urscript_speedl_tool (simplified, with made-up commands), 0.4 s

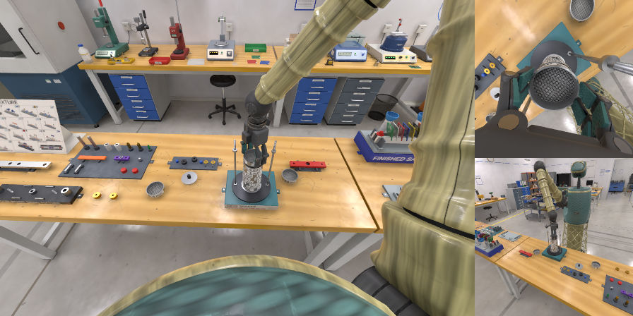R 65 533 524, 0 100 -1, 51 0 -86, 79. Base. Head -15 46. Camera 782, 0 72 69, 100 0 0

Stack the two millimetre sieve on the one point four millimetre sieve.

speedl(in_tool([0.000, 0.001, 0.024, 0.00, 0.00, 0.00]), a=5)
rq_move(45)
set_base([0.000, 0.000, 0.000])
set_head([0.00, 0.00])
